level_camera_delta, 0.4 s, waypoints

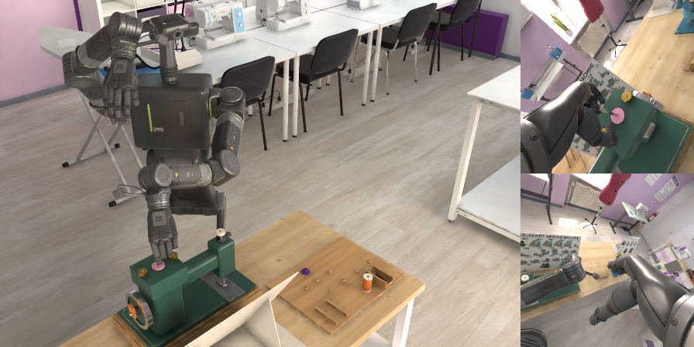R -354 613 1325, 1 100 0, -6 0 -100, 96, tips 15 -12 123, 21 106 124, 4 106 125, -13 107 122, -28 104 102. L -287 973 1148, 0 100 0, -22 0 98, 27, tips 16 -18 107, 16 -76 108, 6 -44 74, -10 -40 66, -22 -39 59. Base. Camera 1280, 0 52 85, 100 1 0

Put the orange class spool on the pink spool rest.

R500500500500500500500t500500500 L500441500500500500501t500500500i500500500m500500500r500500500l500500500 B500500500
